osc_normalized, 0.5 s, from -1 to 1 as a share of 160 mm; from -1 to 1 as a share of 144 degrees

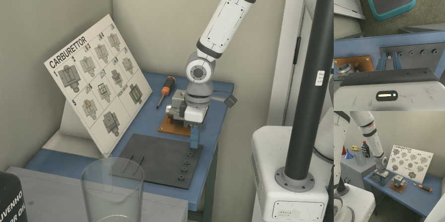R 126 372 28, 0 1 -100, -97 22 0, 18. Base. Camera -892 428 699, 87 2 -49, 3 -100 2

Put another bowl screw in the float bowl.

[0.002, 0.001, -0.006, 0.000, 0.000, 0.000, 0.99, 0.000, 0.000, 0.000]
